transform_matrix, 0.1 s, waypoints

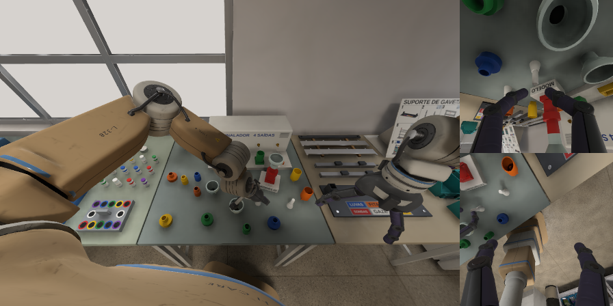R 336 -198 236, -10 3 -100, -27 -96 0, 126, tips 0 -74 146, 0 74 147. L 416 29 79, 46 -27 -85, 50 86 0, 27, tips 0 22 146, 0 -22 146. Base. Head 21 45. Camera 94 28 616, 65 25 -72, 36 -93 0
right matrix: 0.959 -0.267 -0.096 0.336 -0.265 -0.964 0.026 -0.198 -0.100 0.000 -0.995 0.236; gripper: 0.126; thumb: 0.000 -0.074 0.146; index: 0.000 0.074 0.147
left matrix: -0.733 0.503 0.458 0.416 0.427 0.864 -0.265 0.029 -0.529 0.001 -0.848 0.079; gripper: 0.027; thumb: 0.000 0.022 0.146; index: 0.000 -0.022 0.146
base: 0.000 0.000 0.000
head: 0.365 0.794

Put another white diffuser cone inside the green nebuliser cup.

right matrix: 0.960 -0.262 -0.096 0.337 -0.261 -0.965 0.024 -0.198 -0.099 0.002 -0.995 0.236
left matrix: -0.736 0.496 0.461 0.416 0.421 0.868 -0.263 0.027 -0.531 0.001 -0.847 0.064; gripper: 0.020; thumb: 0.000 0.018 0.146; index: 0.000 -0.018 0.146
